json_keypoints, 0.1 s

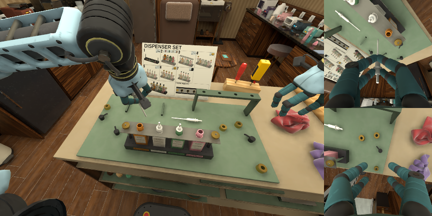R 442 -351 257, 0 0 -100, 19 -98 0, 43, tips 19 -30 131, 19 30 131, -19 30 131, -19 -30 131. L 404 128 287, 40 9 -91, -61 77 -19, 0, tips 19 3 130, 19 -7 131, -19 -12 131, -19 11 131. Base. Camera 132 9 546, 66 9 -74, 13 -99 0
{"right": {"points": [441.6, -350.4, 376.6, 435.9, -319.5, 256.6, 448.1, -381.8, 256.7], "thumb": [18.8, -29.7, 131.5], "index": [18.6, 29.9, 131.0], "middle": [-18.6, 29.8, 131.1], "ring": [-18.6, -30.0, 131.2]}, "left": {"points": [355.1, 117.5, 396.5, 397.5, 136.0, 285.3, 409.7, 120.7, 289.2], "thumb": [18.6, 3.0, 130.3], "index": [18.6, -7.0, 130.5], "middle": [-18.6, -12.0, 130.5], "ring": [-18.6, 10.8, 130.6]}, "base": [0.0, 0.0, 0.000]}

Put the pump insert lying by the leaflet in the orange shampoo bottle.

{"right": {"points": [441.2, -350.9, 376.6, 435.6, -319.7, 256.6, 447.8, -382.4, 256.7], "index": [18.6, 30.5, 130.9], "middle": [-18.6, 29.9, 131.0], "ring": [-18.6, -30.4, 131.1]}, "left": {"points": [321.8, 91.5, 402.6, 364.3, 127.5, 295.8, 374.6, 110.3, 296.0], "thumb": [18.6, -13.6, 121.0], "index": [18.6, 17.4, 116.0], "middle": [-18.6, 14.1, 116.7], "ring": [-18.6, -14.9, 116.3]}}
